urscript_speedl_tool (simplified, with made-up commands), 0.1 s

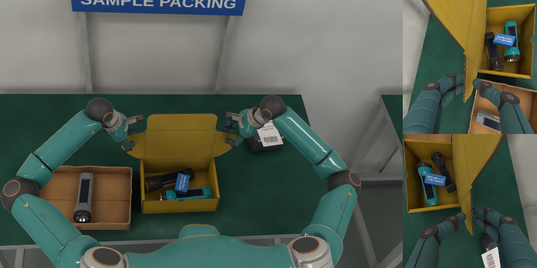R 228 1261 982, -39 89 22, 0 -24 97, 12, tips 0 -16 145, 12 14 147, -12 14 147. L -80 1264 946, 34 89 30, 20 24 -95, 10, tips 0 13 145, 12 -13 147, -12 -14 147. Base. Camera 2250, 9 79 61, 99 -11 0

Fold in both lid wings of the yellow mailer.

right: speedl(in_tool([0.000, 0.000, 0.000, 0.00, 0.00, 0.00]), a=5)
right: rq_move(248)
right: set_thumb([0.000, 0.017, 0.001])
right: set_index([0.000, -0.021, 0.001])
right: set_middle([0.000, -0.021, 0.001])
left: speedl(in_tool([-0.004, -0.003, 0.006, 0.00, 0.00, 0.00]), a=5)
left: rq_move(249)
left: set_thumb([0.000, -0.023, -0.004])
left: set_index([0.000, 0.017, -0.002])
left: set_middle([0.000, 0.024, -0.001])
set_base([0.000, 0.000, 0.00])
